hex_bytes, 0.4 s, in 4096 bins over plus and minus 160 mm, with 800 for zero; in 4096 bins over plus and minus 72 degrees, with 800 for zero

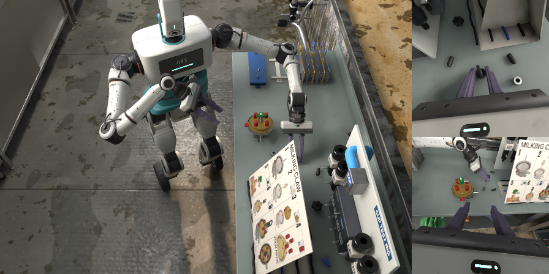R -6 1130 995, 75 64 -16, -21 0 -98, 60. L 326 1305 884, -2 77 -64, -100 0 4, 28. Base. Camera 1327, -4 79 62, 100 5 0

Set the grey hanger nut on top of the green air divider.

8008008008008008008788737FB77E800800800DA0800800800
